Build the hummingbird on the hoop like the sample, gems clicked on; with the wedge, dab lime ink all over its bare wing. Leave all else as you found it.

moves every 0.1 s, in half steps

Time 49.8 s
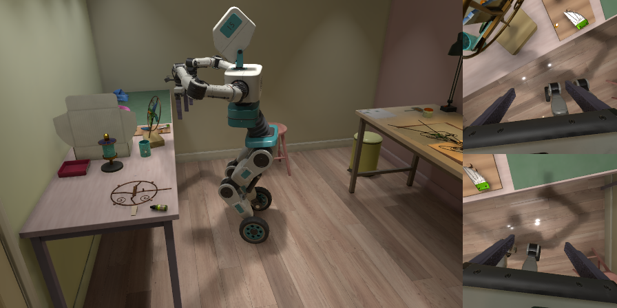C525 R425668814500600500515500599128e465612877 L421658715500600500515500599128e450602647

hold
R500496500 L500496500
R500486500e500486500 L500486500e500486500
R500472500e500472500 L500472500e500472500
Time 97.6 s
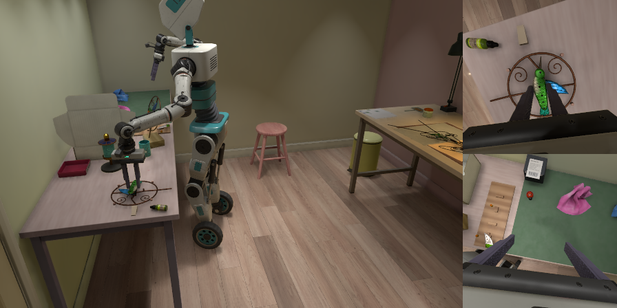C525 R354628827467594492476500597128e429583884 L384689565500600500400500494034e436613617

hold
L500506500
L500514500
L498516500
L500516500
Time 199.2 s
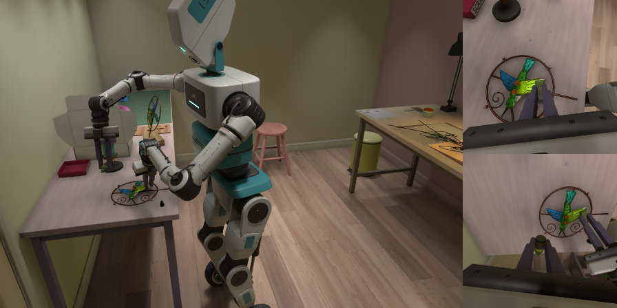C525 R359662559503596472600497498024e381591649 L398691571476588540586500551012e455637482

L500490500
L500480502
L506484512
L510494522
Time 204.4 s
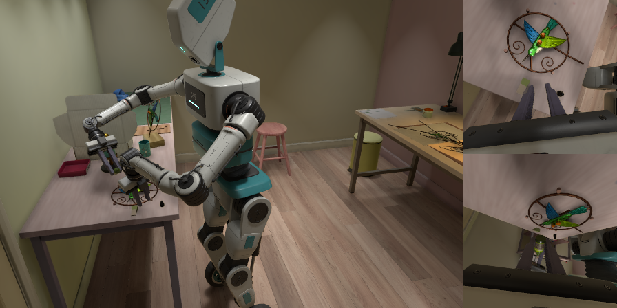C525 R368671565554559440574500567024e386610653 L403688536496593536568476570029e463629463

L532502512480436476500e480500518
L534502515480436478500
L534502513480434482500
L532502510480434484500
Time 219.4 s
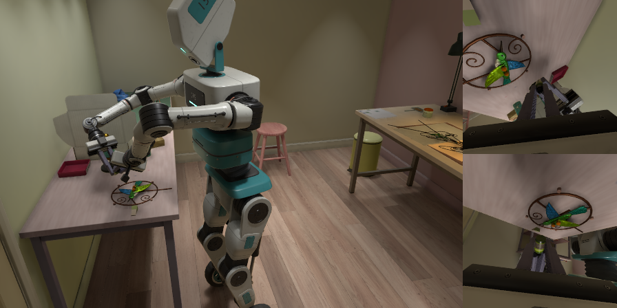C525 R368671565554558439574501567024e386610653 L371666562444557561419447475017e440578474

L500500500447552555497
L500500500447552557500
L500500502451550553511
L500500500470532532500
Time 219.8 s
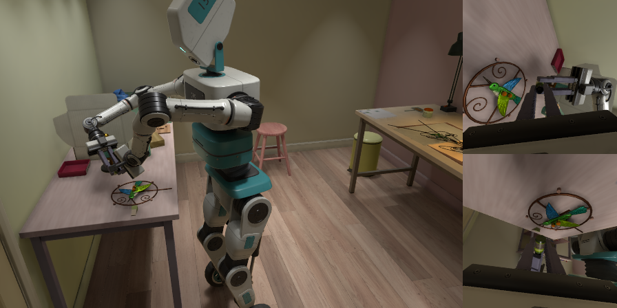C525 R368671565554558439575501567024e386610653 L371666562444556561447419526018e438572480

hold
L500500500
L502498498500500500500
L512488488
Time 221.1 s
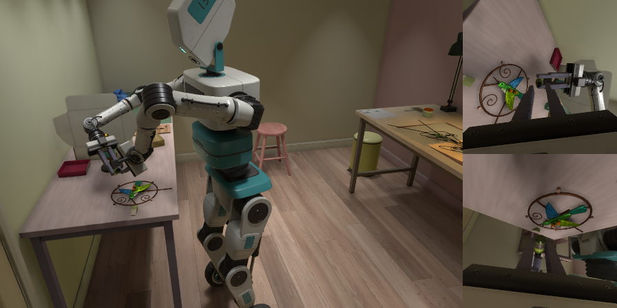C525 R369671564554559440575499566024e386610654 L376659554443556560448419527029e444564473

R536510477528524494500 L479468458512486502500
R538512475540538491500 L473456438516480504500
R540512477546546489500e498468512 L471448424520476506500
R538512479546550491500e494466504 L473444416520474506500
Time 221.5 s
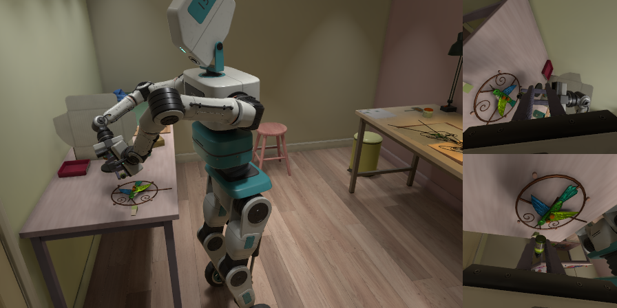C525 R378674559543572446588479542024e387605657 L371649542434548558448415511029e452566462

R534512479544554493500e492470498 L475446410520474506500
R536512479540556493500e488474488 L479446406520474508500
R542512475538556495500e484480476 L485450404518474508500e569522443
R546512473536558497500e479484462 L489450402516474508500e575530445
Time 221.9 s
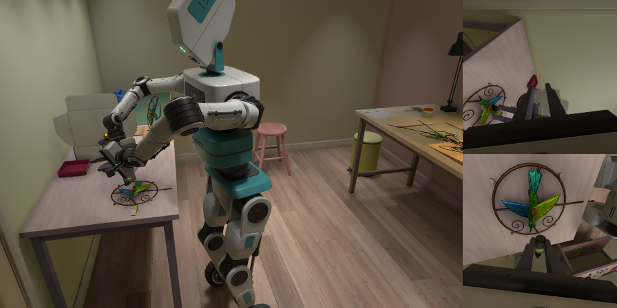C525 R386676554526586457595468495024e384599654 L366638521421536549453413488029e466568449

R546510473532560498500 L496454398516476508500e577530451
R542510475530560500500 L502456396516476508500e577520459
R540510477528562502500 L508456396514474508500e572516469
R540510477524566504500 L512460398512476510500e570514475
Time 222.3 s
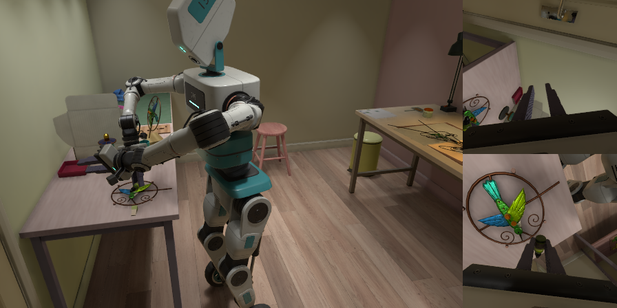C525 R396679548509595470582475448024e379597641 L366628499411526536462413470029e482573439

R540510477522566508500 L511470420510482508500e556510483
R540508477520566510500 L509482448506488504500e538514489
R540508477516568512500 L504490476504494502500e520510494
R542508477514568514500 L500498492e506504498
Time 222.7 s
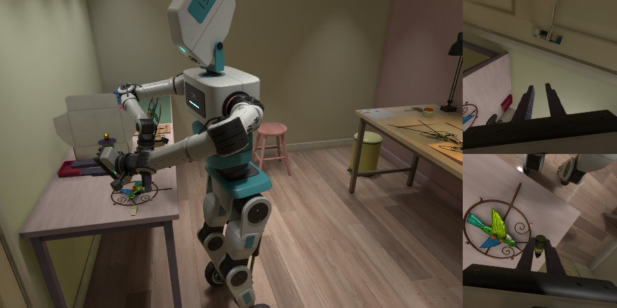C525 R405681543490598484548491412024e376601618 L368623486407521529469413461029e492576437

R540508477510568516500 Le498504500
R540508477508568518500
R540512479504562520500
R538518481502556520500
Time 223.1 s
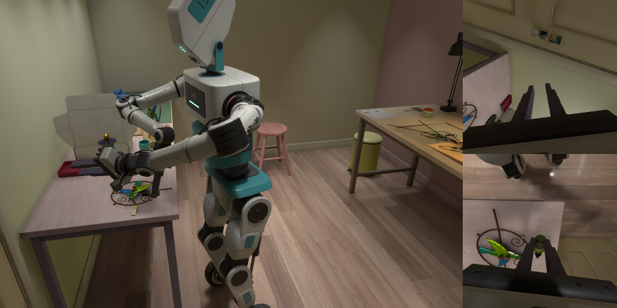C525 R414683538472596500501500400024e382608593 L368623486406520529469413461029e492576436

R532528484500536514500
R526538484500514506500
R516542490
R508542496
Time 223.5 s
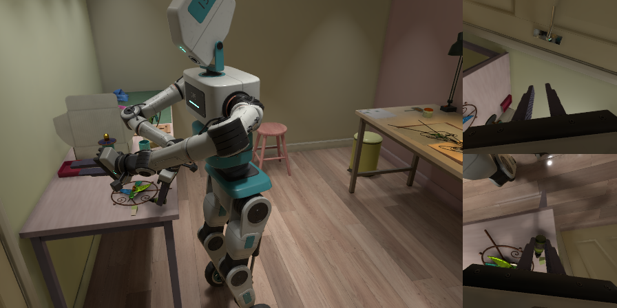C525 R419690535466594506484500401024e389615583 L368623486406521529469413461029e492576436

R504538500
R500528500
R500516500
hold
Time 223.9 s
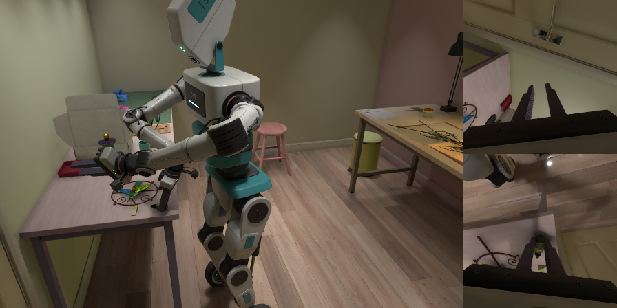C525 R420697535467594505484500401024e391618583 L368623486406521529469413461029e492576436

hold
R500500500500500500512
R498496500500502500500
R498480500
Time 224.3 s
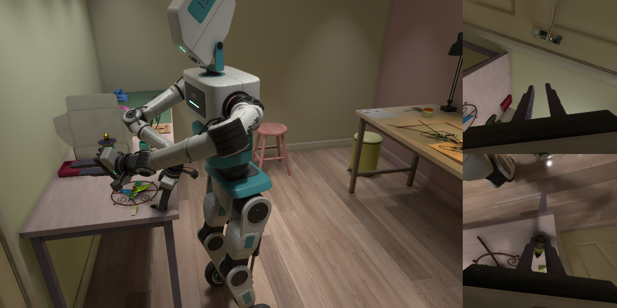C525 R420696535467594505484500401032e391618584 L368623486406520529469413461029e492576436

R500460500
R502436500
R500416500
R498408500e482428486
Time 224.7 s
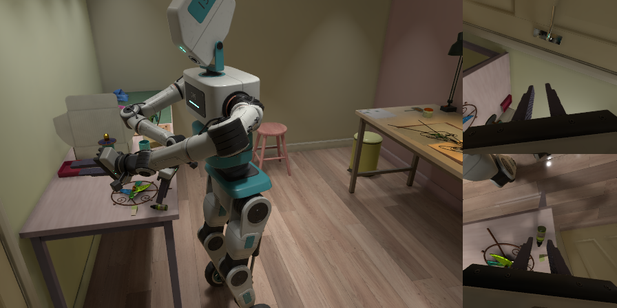C525 R420683534467594505483499401036e388612583 L368623486406520529469413461029e492576436

R498412500e482400480
R502430500e490422486
R502452500e496446492
R500476500e498470496
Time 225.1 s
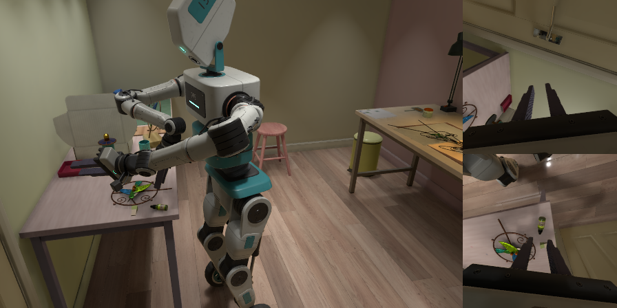C525 R420667534467594505483499401036e386595580 L368623486406520529469413461029e492576436

hold
hold
hold
hold
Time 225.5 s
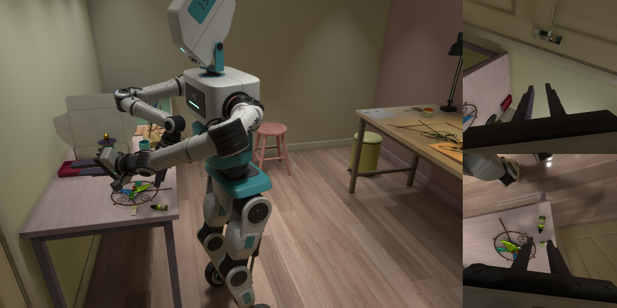C525 R420667534467594505483500401036e386594580 L368623486406521529469413461029e492576436

hold
hold
hold
hold
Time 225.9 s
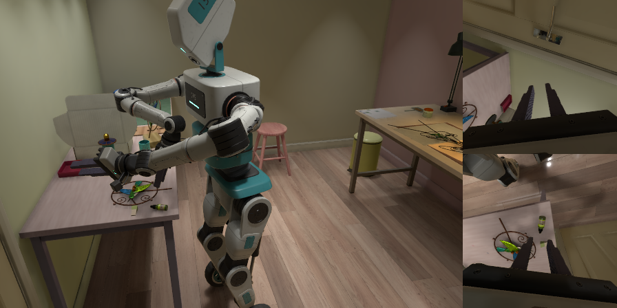C525 R420667534467594505483500401036e386594580 L368623486406521529469413461029e492576436

done
